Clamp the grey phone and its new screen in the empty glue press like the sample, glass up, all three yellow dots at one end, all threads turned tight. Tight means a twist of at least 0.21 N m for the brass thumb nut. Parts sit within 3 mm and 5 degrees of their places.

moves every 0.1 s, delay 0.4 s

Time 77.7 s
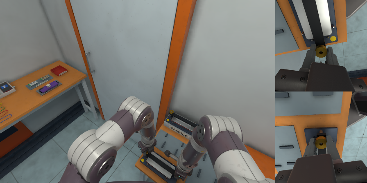C544 R555709309499600502445501417027e555583299 L515710338500600500409500459027e499587319

R499499499500450500500 L500499499500451500500
R499499499500447500500 L499499499500447500500
R499499499500447500500 L499500499500447500500
R498499499500447500500 L499500499500447500500
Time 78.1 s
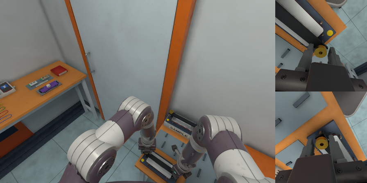C544 R555709309499600502422500437038e554583299 L515710338500600500401500488038e498587319

R498499499500447500500 L500499499500447500500
R499499499500447501500 L500499499500447500500
R499500498500448501500 L499499499500447500500
R499500498500448500500 L499499499500447500500
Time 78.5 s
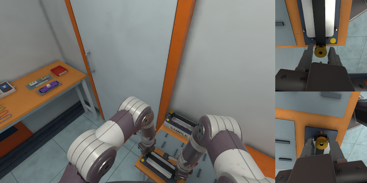C544 R555709309499600501480501402038e554583299 L515710337500600500430500428038e498587318

R499499499500448500500 L499499499500447500500
R499499499500448500500 L499499499500447500500
R499499499500447500500 L499499500500447500500
R499499498501447500500 L499499499500447500500
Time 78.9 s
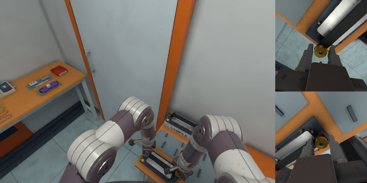C544 R555709309498600501556501417038e554583299 L515710337500600500502500400038e499587318

R499499498500448501500e501500500 L499500499500447500500
R499499498500448500500 L499500499500447500500
R499500499500448500500e500500504 L499499499500447500500
R499500499500447500500e501500502 L499499499501447499500
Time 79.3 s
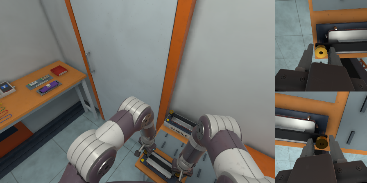C544 R555709309499600500598501481038e554583300 L515710338500600500572500430038e498587318

R500499498500448501500e501500501 L500499499501447499500
R500499498501448501500 L499499499500447500500
R499499498501447500500e500500502 L499499499500447500500e500500499
R499499498500447500500e500499505 L499499499500447500500
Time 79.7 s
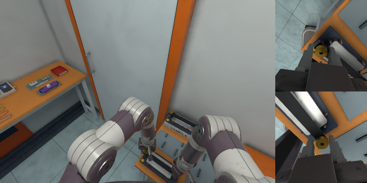C544 R555709308499600499583501556038e554584299 L515710338500600500600500502038e499588319

R499499499500447500500e501500503 L500500499500447499500
R500500499500448501500 L499500499500447499500
R499499499501448501500 L499499499500447500500
R499499499501448501500e501500501 L499499499500447500500
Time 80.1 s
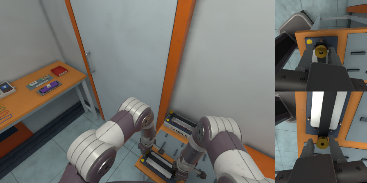C543 R555710308499600499519501598038e554584299 L515711338500600500570500572038e498588319

R499499499500448501500 L500499499500447500500
R500499499500455501485 L500499499500454500485
R499499499500491500500 L500499499501491500500
R499500499500532499500 L499499499501532500500
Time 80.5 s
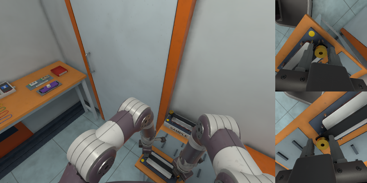C544 R555710308500600499444501583038e554584301 L515711338500600500498500600038e498588318

R499500499500552499500e500501497 L499499499500552500500
R500500499500555500492e500501498 L499499499500555500500
R500500499500556500500 L499499499500555500493
R500500498499557499500e500501498 L499499499500555500500
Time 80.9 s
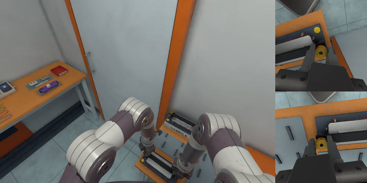C544 R555709308500600499419501559029e555583301 L515710337500600500464500593029e498587318

R500500498499557499500e499501497 L499499499500555500500
R500500498499556499500e500501498 L499499499500555500504
R500500498499556500500e500501499 L499499499500555500500
R500500497499556500500 L499499499501555500500
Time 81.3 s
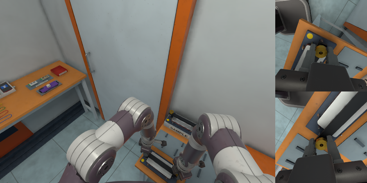C544 R555709308500600500496500600029e555583300 L515710337500600500552500586029e498587318

R500500497499557500500 L499499499501555500500
R500500497499556500500 L499499499500555500500
R500500497499556500500e500501499 L499499499500555501500e500501502
R499500497499556500500 L499499499500555501500
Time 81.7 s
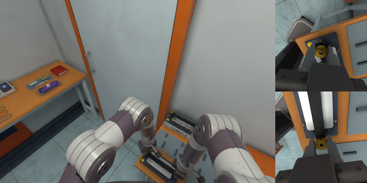C544 R555709309500600501562500578029e554583300 L515709337500600500595500531029e498587318

R499500497499556500500 L499499499500555500500
R499500497499556500500 L499499499500555500500
R498500497499556500500 L499499499501555500500
R498500497500556500500 L499499499500555500500
